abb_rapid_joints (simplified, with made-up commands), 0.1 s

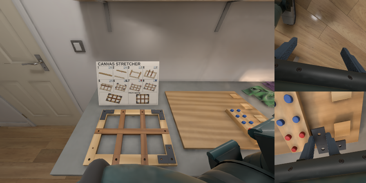R joints 95 117 -104 70 -89 80 -29, 112 -746 906, -1 -1 -100, -31 -95 1, 29. L joints -15 31 -54 41 -146 8 -153, 21 369 402, 1 -1 -100, -1 100 -1, 110. Torso joints 403. Base. Head -20 39. Camera 110 -29 1342, 73 -27 -63, -34 -94 0
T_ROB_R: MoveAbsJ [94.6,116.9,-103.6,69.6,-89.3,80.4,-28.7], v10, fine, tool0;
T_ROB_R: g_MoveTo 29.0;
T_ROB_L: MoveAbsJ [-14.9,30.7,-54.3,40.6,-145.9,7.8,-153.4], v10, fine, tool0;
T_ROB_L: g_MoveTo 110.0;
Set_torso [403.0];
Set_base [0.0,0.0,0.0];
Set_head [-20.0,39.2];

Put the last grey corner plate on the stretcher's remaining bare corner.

T_ROB_R: MoveAbsJ [94.3,120.1,-102.4,83.8,-91.5,81.3,-17.6], v600, fine, tool0;
T_ROB_R: g_MoveTo 1.0;
T_ROB_L: MoveAbsJ [-14.4,30.5,-55.2,39.8,-145.2,7.4,-153.5], v40, fine, tool0;
Set_torso [404.2];
Set_base [0.0,-0.1,0.0];
Set_head [-19.9,39.3];
